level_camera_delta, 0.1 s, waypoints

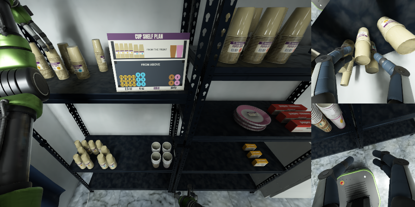R 173 845 213, 12 84 52, 98 -3 -18, 44, tips 0 -31 145, 12 30 146, -12 31 146. L -494 122 576, 16 97 20, -77 0 64, 50, tips 0 34 145, 12 -33 147, -12 -33 146. Base. Head 0 38. Camera 1597, 0 62 79, 100 0 0

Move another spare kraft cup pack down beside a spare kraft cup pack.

R501500500500500500501t500500500i500499500m500500500 L504501504501500500490t500492499i500506499m500506499 B500500500 E498501
